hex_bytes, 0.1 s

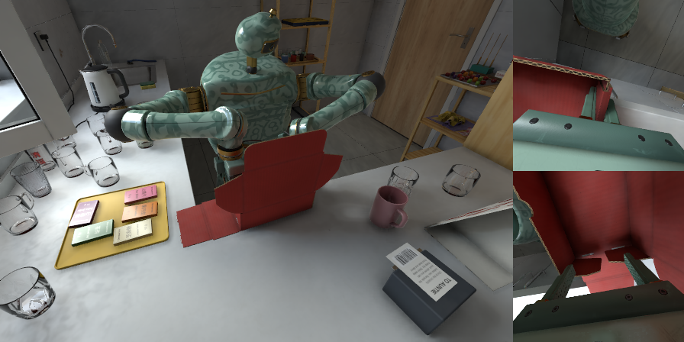R -71 479 535, 0 100 -1, 36 -1 -93, 90. L 123 544 651, -6 99 14, 93 0 37, 10. Base. Camera 1369, 0 61 79, 100 1 0

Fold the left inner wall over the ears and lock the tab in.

8008008008008008002F38028057FC7E78AF80CEB6800800800
